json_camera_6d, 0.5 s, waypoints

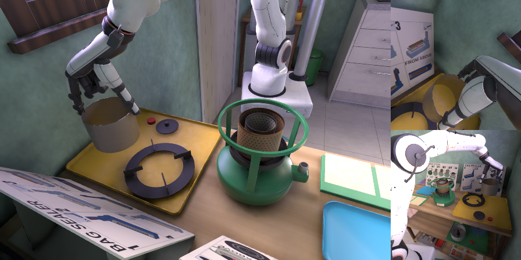R -233 -55 570, 5 76 65, -100 -1 9, 90, tips 21 -10 177, 21 139 179, 9 64 89, -15 61 80, -31 60 72. Base. Camera 527, -6 -76 -65
{"arm": {"position": [-0.233, -0.055, 0.570], "rotation": [-0.071, 0.653, -0.754, -0.996, -0.006, 0.089], "gripper": 0.090, "thumb": [0.021, -0.010, 0.177], "index": [0.021, 0.139, 0.179], "middle": [0.009, 0.064, 0.089], "ring": [-0.015, 0.061, 0.080], "little": [-0.031, 0.060, 0.072]}, "base": [0.000, 0.000, 0.000]}

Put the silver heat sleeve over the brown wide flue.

{"arm": {"position": [-0.075, -0.124, 0.469], "rotation": [-0.070, 0.659, -0.749, -0.995, 0.004, 0.096], "gripper": 0.075, "thumb": [0.022, 0.009, 0.181], "index": [0.021, 0.122, 0.181], "middle": [0.009, 0.064, 0.089], "ring": [-0.015, 0.061, 0.080], "little": [-0.031, 0.059, 0.072]}, "base": [0.000, 0.000, 0.000]}
